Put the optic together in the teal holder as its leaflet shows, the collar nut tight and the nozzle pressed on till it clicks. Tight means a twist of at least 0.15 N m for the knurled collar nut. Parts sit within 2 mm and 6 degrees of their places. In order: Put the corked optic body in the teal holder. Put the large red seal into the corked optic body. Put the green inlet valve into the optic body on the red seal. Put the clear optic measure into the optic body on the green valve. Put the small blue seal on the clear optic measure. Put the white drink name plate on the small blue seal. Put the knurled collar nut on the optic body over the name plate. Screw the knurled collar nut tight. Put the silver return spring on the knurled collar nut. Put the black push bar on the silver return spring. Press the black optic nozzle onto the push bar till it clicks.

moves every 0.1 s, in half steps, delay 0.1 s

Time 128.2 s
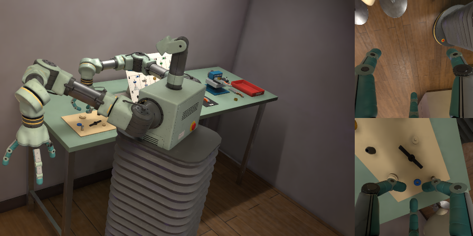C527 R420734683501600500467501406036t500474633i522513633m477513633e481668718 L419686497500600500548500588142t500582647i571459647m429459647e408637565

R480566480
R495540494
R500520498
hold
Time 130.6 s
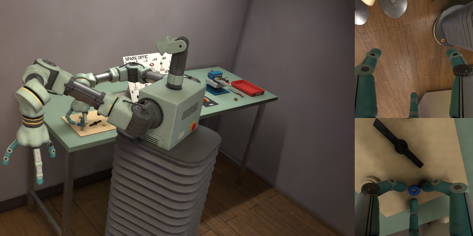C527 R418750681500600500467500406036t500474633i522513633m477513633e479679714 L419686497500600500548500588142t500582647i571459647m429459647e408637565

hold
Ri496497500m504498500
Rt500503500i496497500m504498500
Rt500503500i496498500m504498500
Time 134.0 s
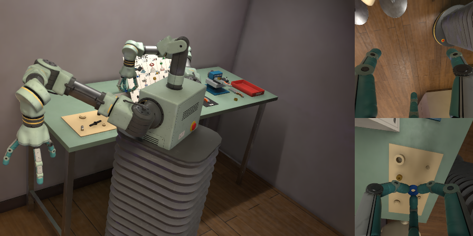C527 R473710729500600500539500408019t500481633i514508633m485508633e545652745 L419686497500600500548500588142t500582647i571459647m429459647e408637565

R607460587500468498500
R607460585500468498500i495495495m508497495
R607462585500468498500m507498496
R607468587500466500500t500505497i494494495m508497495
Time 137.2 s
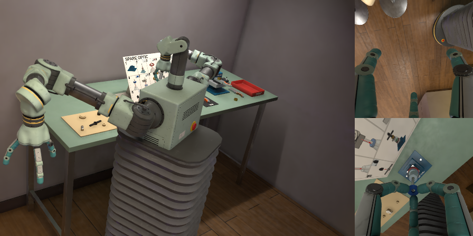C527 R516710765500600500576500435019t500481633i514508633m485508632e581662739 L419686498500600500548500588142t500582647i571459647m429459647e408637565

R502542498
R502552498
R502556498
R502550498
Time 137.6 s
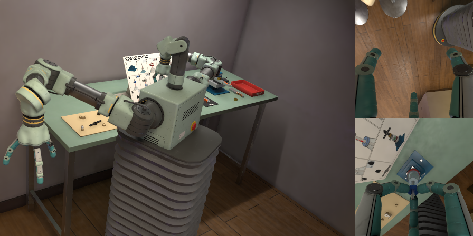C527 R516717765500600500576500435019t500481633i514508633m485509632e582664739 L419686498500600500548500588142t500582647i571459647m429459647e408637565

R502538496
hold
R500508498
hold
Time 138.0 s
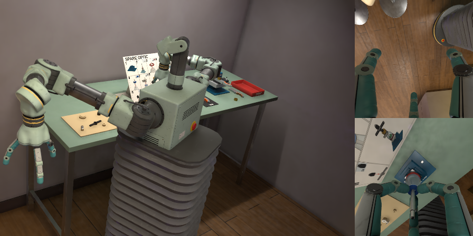C527 R516723764500600500576500435019t500481633i514508633m485509632e582665739 L419686498500600500548500588142t500582647i571459647m429459647e408637565

hold
Ri495495496m505496497
hold
Rt500503498i496496497m504497497
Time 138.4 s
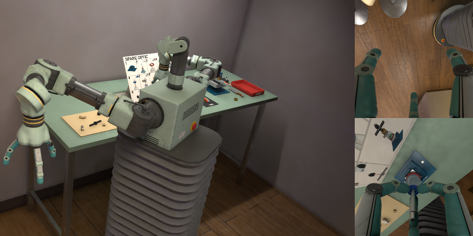C527 R516723765500600500576500435019t500481633i514508632m485508632e582665739 L419686497500600500548500588142t500582647i571459647m429459647e408637565

Rt500501499i499499499m502499499
Rt500499500i501501500m500501500
Rt500498500i502501500m498502500
Rt500496500i504502500m497502500
Rt500494500i507504500m494503500
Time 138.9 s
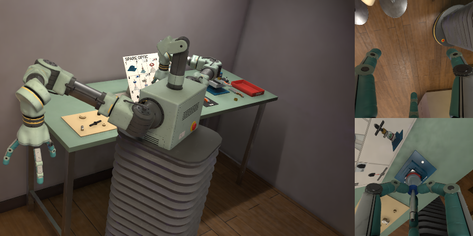C527 R516724765500600500576500435021t500480632i515508632m484509632e582665739 L419686498500600500548500588142t500582647i571459647m429459647e408637565

Ri507504500m494503500
hold
hold
Ri501501500
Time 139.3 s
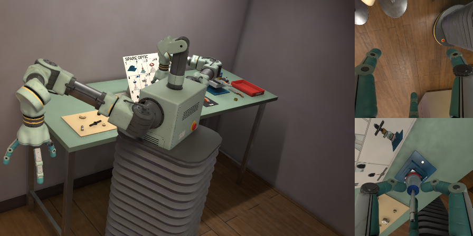C527 R516724765500600500576500435035t500474632i522512632m478512632e582665739 L419686498500600500548500588142t500582647i571459647m429459647e408637565

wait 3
R502478496
R502454498
R502420498
R498396496500498500500
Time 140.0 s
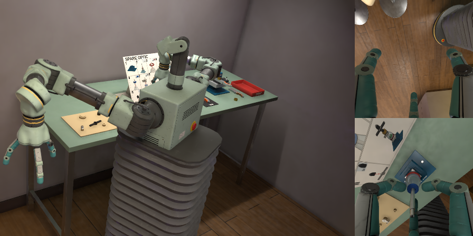C527 R516720765500600500576500435036t500474632i523513632m478513632e582664739 L419686498500600500548500588142t500582647i571459647m429459647e408637565

R486398481500486500500e477468506
R473418464500474500500e473462506
R460456449500462498500e469466509
R453488440500456498500
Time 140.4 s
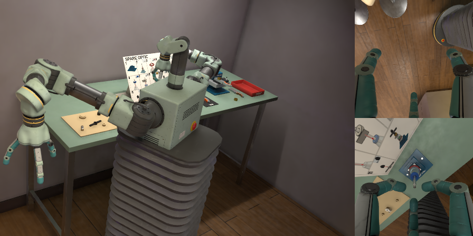C527 R513706762499600500581500441036t500474632i523513632m478513632e579659740 L419686498500600500548500588142t500582647i571459647m429459647e408637565

R449512436500452500500
R447522435500452500500
R447526435500452502500
R447526435500450502500
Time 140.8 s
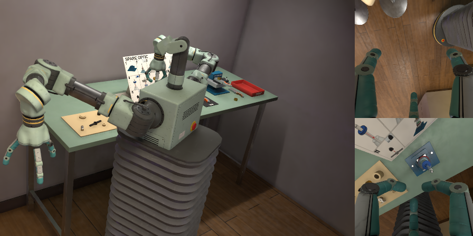C527 R505707752500600500593500464036t500474632i523513632m478513632e573657741 L419686498500600500548500588142t500582647i571459647m429459647e408637565

R447526433500450502500
R447526433500450500500
R445526433500450500500
R445526433500450500500
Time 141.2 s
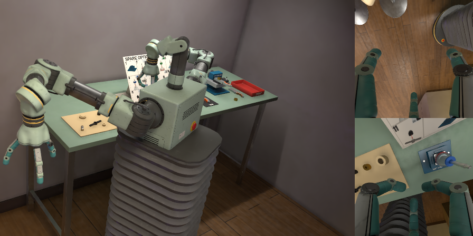C527 R496712742500600501600500491036t500474632i523513632m478513632e565654743 L419686498500600500548500588142t500582647i571459647m429459647e408637565

R447524433498452502500
R447524435498452502500e431482506
R447526435498452502500
R447526435500450500500
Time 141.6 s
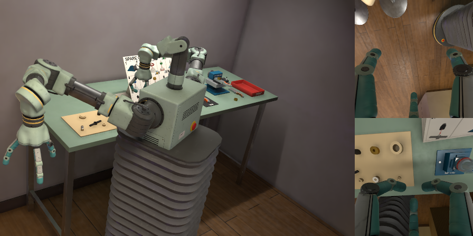C527 R487716732500600500598500518036t500474632i523513632m478513632e555652744 L419686497500600500548500588142t500582647i571459647m429459647e408637565

R447528433500450500500
R447526433500450500500
R447526435500452502500
R447524435500452502500
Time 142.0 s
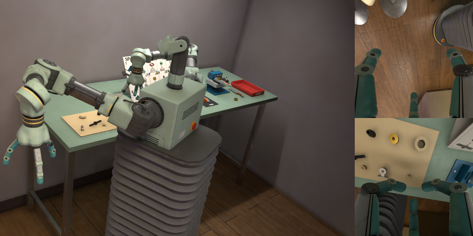C527 R478721721501600500590499544036t500474632i523513632m478513632e542651744 L419686497500600500548500588142t500582647i571459647m429459647e408637565

R447526435498452502500
R449528436498450500500
R451532440500450500500
R456536444500450500500
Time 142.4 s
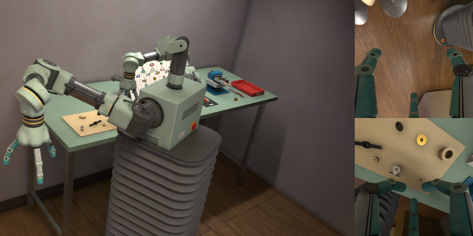C527 R470725711501600500574500567036t500474632i523513632m478513632e529651743 L419686497500600500548500588142t500582647i571459647m429459647e408637565

R462542453500450502500
R469550461500452502500
R478556472500452502500
R486558481500456502500
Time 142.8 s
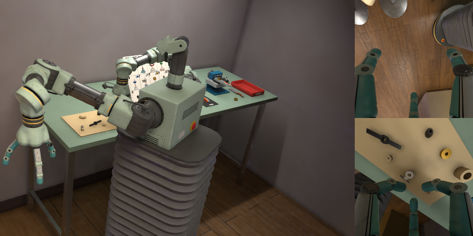C527 R463733704500600500554500584036t500474632i523513632m478513632e519654741 L419686497500600500548500588142t500582647i571459647m429459647e408637565

R493552487498464500500
R497540494500472500500
R500524498
hold
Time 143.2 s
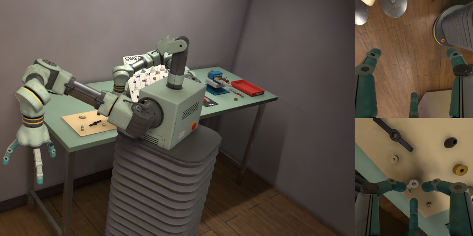C527 R462741702500600500536500593036t500474632i523513632m478513632e516658740 L419686497500600500548500588142t500582647i571459647m429459647e408637565

hold
hold
hold
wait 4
R502514500
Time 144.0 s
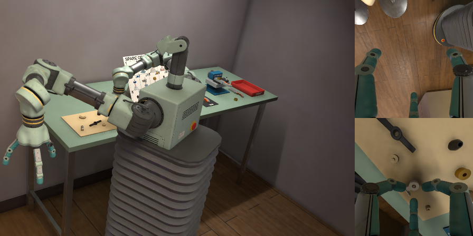C527 R462742702500600500534500594036t500474632i523513632m478513632e515658740 L419686497500600500548500588142t500582647i571459647m429459647e408637565

R502528500
R502538500
R502534500
R502522500
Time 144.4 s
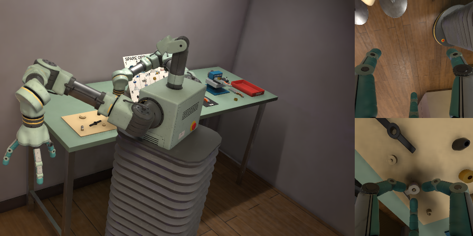C527 R462747702500600500534500594036t500474632i523513632m478513632e514661740 L419686497500600500548500588142t500582647i571459647m429459647e408637565

R502510500
hold
hold
hold
Rt500505500i496498500m503498500
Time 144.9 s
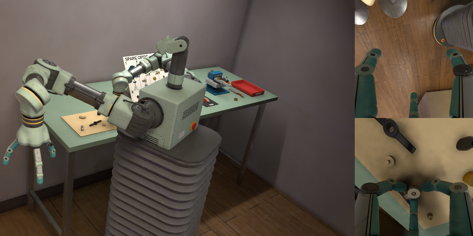C527 R462749702500600500534500594036t500474632i523513632m478513632e514662740 L419686497500600500548500588142t500582647i571459647m429459647e408637565

Rm504498500
Rt500505500i496498500m504498500
Rt500503500i496498500m504498500
Rt500503500i496498500m504498500
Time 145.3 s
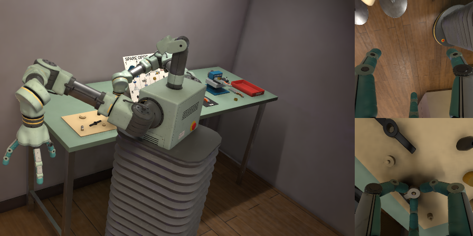C527 R462749702500600500534500594026t500480632i519511632m482510632e514662740 L419686497500600500548500588142t500582647i571459647m429459647e408637565

Rt500503500i496498500m504498500
Rt500499500i499500500m501500500
Rt500500499i497499498m503498498
Rt500502498i496497497m505497497
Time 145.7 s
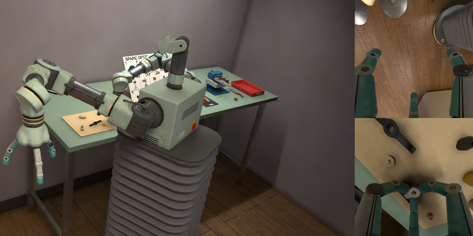C527 R462749702500600500534500594023t500480633i517510633m483510633e514662740 L419686497500600500548500588142t500582647i571459647m429459647e408637565

Rm504497497
Rt500503499i496497498m505497498
R502498498i496498498m505497497
hold
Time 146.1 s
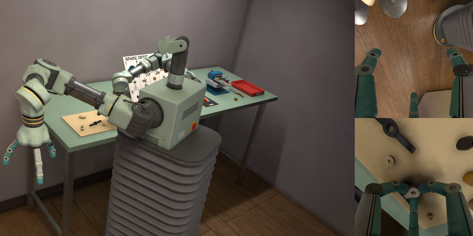C527 R462749702500600500534500594022t500481632i516509632m484509633e514662740 L419686497500600500548500588142t500582647i571459647m429459647e408637565

R502496498
R502486498
R502474500
R504452502
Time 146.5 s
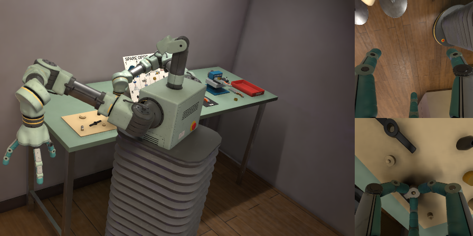C527 R462747702500600500534500594021t500481632i516509632m484509632e515661740 L419686497500600500548500588142t500582647i571459647m429459647e408637565

R506432504e512454501
R517408517
R531394533500502500500
R552394556
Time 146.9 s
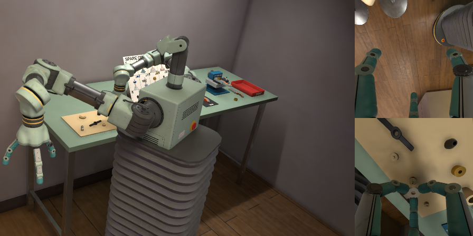C527 R463735704500600501534500594021t500481632i516509632m484509632e519653741 L419686497500600500548500588142t500582647i571459647m429459647e408637565

R566406574
R579420587
R585430593
R586436597
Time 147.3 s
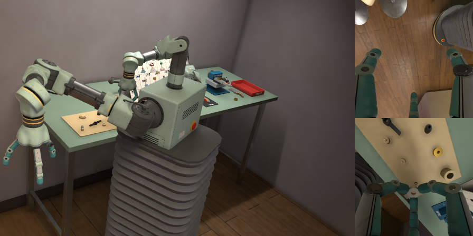C527 R474721717500600500535500594021t500481632i516509632m484509632e538647743 L419686497500600500548500588142t500582647i571459647m429459647e408637565

R586438597
R586440597
R588440598
R588440598
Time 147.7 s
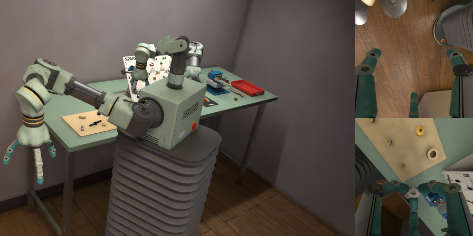C527 R488712733499600500535500594021t500481632i516509632m484509632e558648743 L419686497500600500548500588142t500582647i571459647m429459647e408637565

R588442600
R590450602
R590462604t500503498m504497498e563538489
R590480602
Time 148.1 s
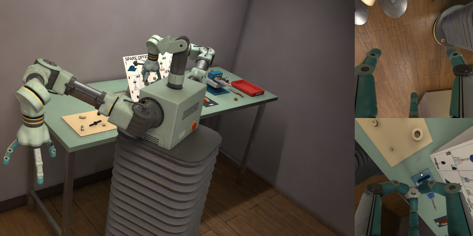C527 R502704749499600500535501594021t500481632i516509632m484509632e572652741 L419686497500600500548500588142t500582647i571459647m429459647e408637565

R584496595
R572504580
R553506559
R533504535
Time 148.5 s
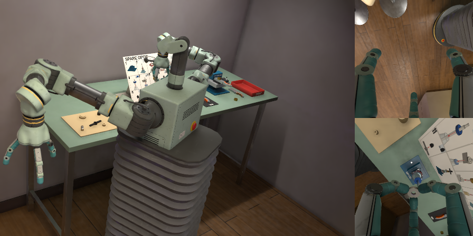C527 R513704763499600500535501594021t500481632i516509632m484509632e579658740 L419686498500600500548500588142t500582647i571459647m429459647e408637565

hold
hold
hold
hold
